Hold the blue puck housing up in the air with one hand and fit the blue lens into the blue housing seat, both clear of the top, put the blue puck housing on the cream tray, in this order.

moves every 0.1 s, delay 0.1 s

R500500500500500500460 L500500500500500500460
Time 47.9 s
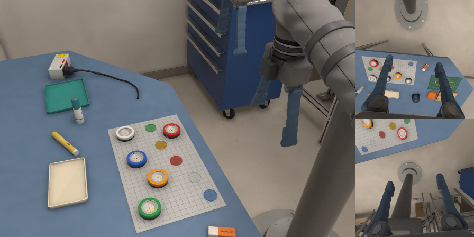C540 R538607462500600500474500596124e547553544 L553617387500600500527500404124e580572311

R499503495500501500460 L495502501501498499460
R498507488500501499460 L489506503504495497460
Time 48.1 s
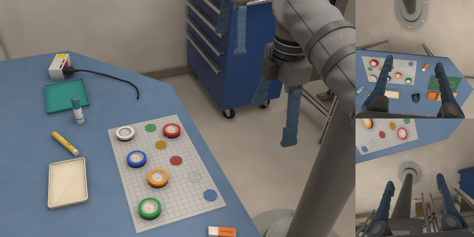C540 R538607462500600500474500596124e547553544 L553617387500600500527500404124e580572311

R496514477500502499500 L479511506507490495460
R494520468500504499460 L470515508510486493470
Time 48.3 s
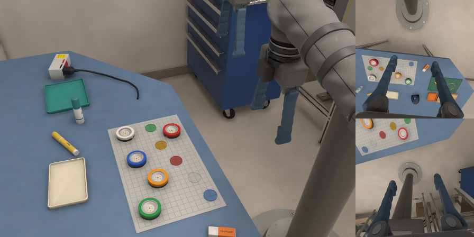C540 R537609460501600500474500597098e546554543 L551618388502600503530502405087e580573311

R494524461500505498460 L464518510512483492500
R493525458500505498460 L461520511514482492500
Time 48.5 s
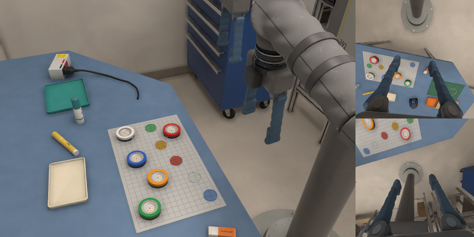C540 R536612454501600500477500597084e543555538 L546621389506599509538506408084e579576312

R493526458500505498460 L461520511514482492500
R493526458500505499460 L460520511514482492500
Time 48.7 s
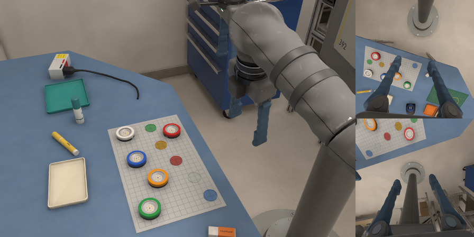C540 R535616447503600501480500598080e540557531 L539624391510598517548511413071e577580312

R493526458499505499472 L460520511514482491500
R494526457499505499500 L460520511514481491500
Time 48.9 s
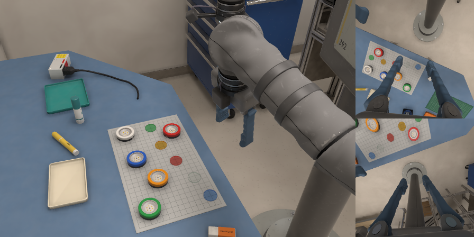C540 R534621440504600501482500598043e537559524 L532627393513596526558515419070e576585314

R493525457499505499500 L460520511513481492500
R493526458500505498500e492521459 L460520510513481492500
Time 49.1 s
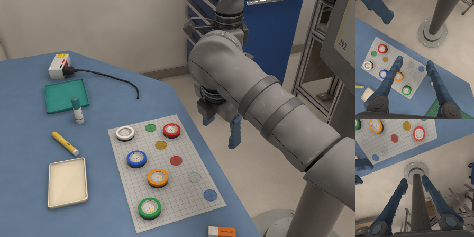C540 R533625433505600501486500599043e535562517 L525631395515592535567517428070e575589315

R493526458500505498500 L459520510514481492500
R493526458499505499500 L459520510514481492500e493531515
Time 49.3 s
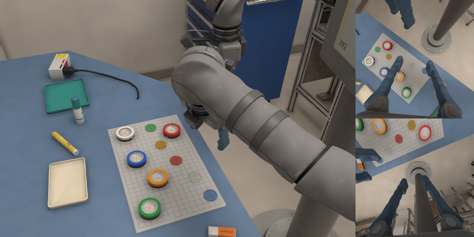C540 R532629425506600501488500599043e534565510 L519634397515589544575518437070e573594317

R493525457499505499500 L459520511514481492500
R493525458499505499500 L460520511513481491500
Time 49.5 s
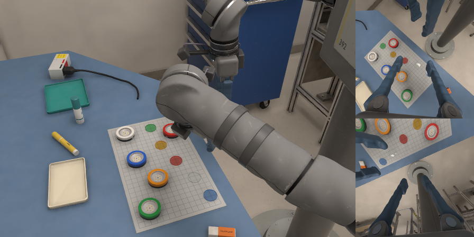C540 R531634418507600501491500600043e533569503 L512637398515584552582519447070e572598320

R493526458500505499500 L459520510513481491500
R493526457499505499500 L459520510514481492500
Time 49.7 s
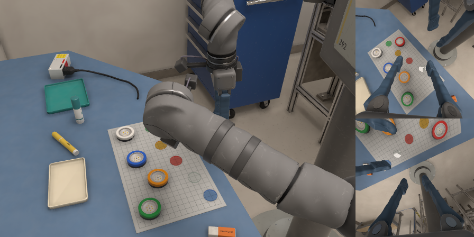C540 R529638411509600501494500600043e533572496 L505641400513579560589518457070e570603323

R493526457499505499500 L459519510514481492500
R493525457499505499500 L459520510514481492500
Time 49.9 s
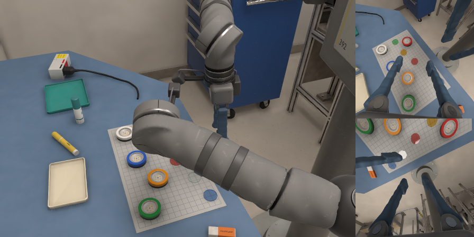C540 R528642404510600500497500600043e533574488 L498644402510573567594516468070e569607326

R492525458500505499500 L459520510513481492500
R492525458500505499500 L459520510513481492500
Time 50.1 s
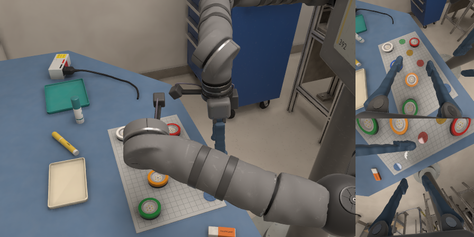C540 R527647397511599500500500600043e535577481 L491647403507567574597513480070e567611330

R493527461500505499500 L461519509513481492500
R494527465499504499500 L465517508513481492500
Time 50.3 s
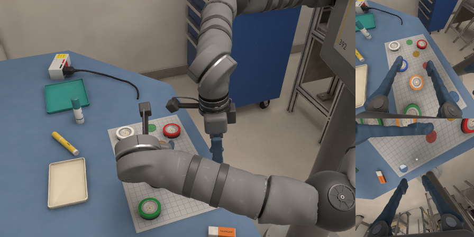C540 R526651390512599500503499600043e537580473 L484651405502561579599509491070e565614335

R496528473499503500500 L470517508512484493500
R497528482e511522480 L474520510508488495500
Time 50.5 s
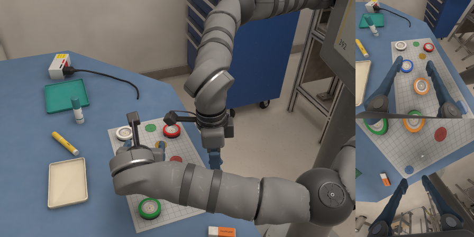C540 R525655385513599500505499600043e540583465 L480653406498556583600505500070e564617339

R498526490 L481523511505493497500
R498522495 L488522512
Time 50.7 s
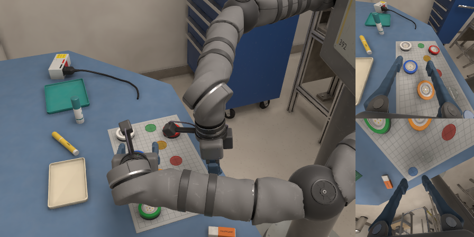C540 R525659381513599500506499600043e542586461 L476656407493551586600501507070e563619343

R499516498 L494517508
L498510505
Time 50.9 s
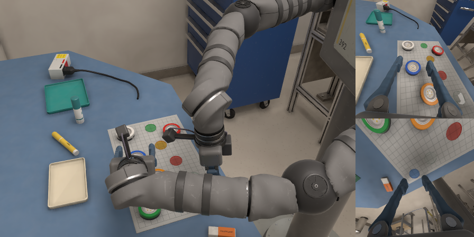C540 R524664380513599499506500600043e543589459 L473661409491550586599500510070e561620347

hold
hold
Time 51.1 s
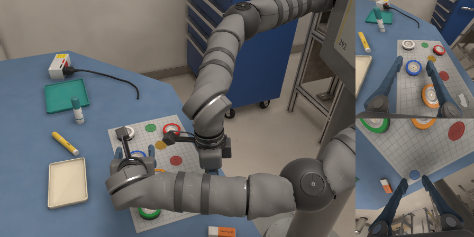C540 R524665380512599499506500600043e543591459 L472663410491550586599500510070e561620348

hold
R501506501 L500505503
R501512502 L501510505
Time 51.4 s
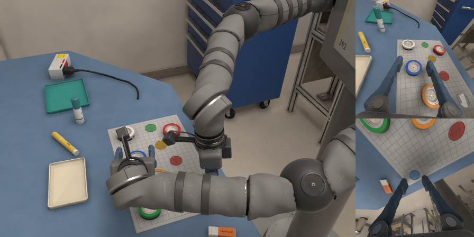C540 R524666380512599499506500600043e543591459 L472663410491550586599500510070e561621348

R501516502 L501513506
R501516502 L501513505
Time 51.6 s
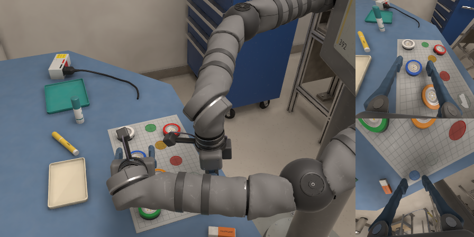C540 R525667380512599499506500600043e543592459 L473664411491550586599500510070e561621349

R501513501 L501511503
R500510500 L501508502
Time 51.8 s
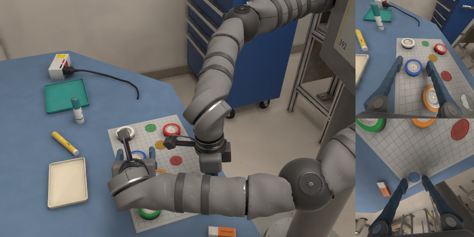C540 R525670381512599499506500600043e544593460 L473666412491550586599500510070e561622350

R500506500
hold
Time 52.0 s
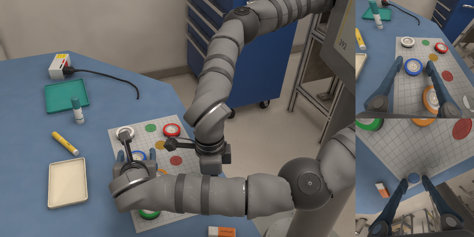C540 R525671381512599499506500600043e544594460 L473668412491550586599500510070e561623350

L499501499
R500506500500500499490 L499501499500500500460
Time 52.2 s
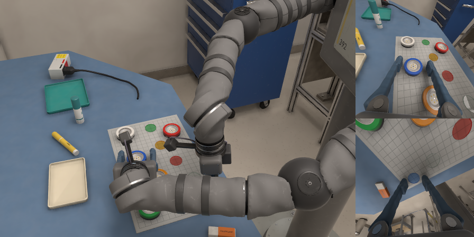C540 R525671381512599499506500600043e544594460 L473668412491550586599500510070e561623350

R500506500500500499490 L499500499500500500460
R500506500500500499490 L499500500500500500460
